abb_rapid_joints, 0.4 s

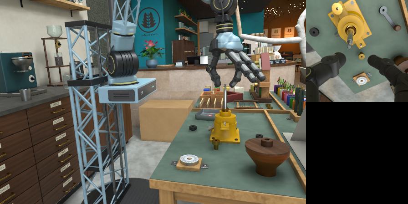R joints 39 15 20 117 -11 47 22, 565 -220 227, 2 -6 -100, 82 -57 5, 38, tips 0 -32 176, 30 124 157, 0 30 178, -30 124 157. Torso joints 481. Camera 544 -1109 349, -28 94 -21, 96 27 -6
MoveAbsJ [39.4,14.9,19.8,116.9,-10.6,47.3,21.7], vmax, fine, tool0;
g_MoveTo 38.5;
Set_thumb [0.0,-32.1,176.1];
Set_index [30.3,124.3,157.3];
Set_middle [0.0,29.7,177.7];
Set_ring [-30.3,124.4,157.3];
Set_torso [480.6];

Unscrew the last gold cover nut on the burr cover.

MoveAbsJ [25.1,19.7,17.7,115.7,-20.5,54.4,56.7], vmax, fine, tool0;
g_MoveTo 38.9;
Set_thumb [0.0,-32.0,176.2];
Set_index [30.3,124.2,157.5];
Set_middle [0.0,30.3,177.7];
Set_ring [-30.3,123.8,157.6];
